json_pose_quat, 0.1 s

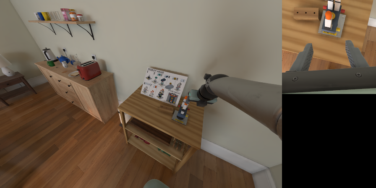R 501 130 1105, 48 15 -87, 30 -95 0, 60. Base. Camera 7 193 1486, 67 39 -63, 51 -86 0
{"arm": {"position": [0.501, 0.130, 1.105], "rotation": [0.040, -0.955, -0.147, -0.255], "gripper": 0.060}, "base": [0.000, 0.000, 0.000]}

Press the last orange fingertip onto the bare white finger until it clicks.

{"done": true}
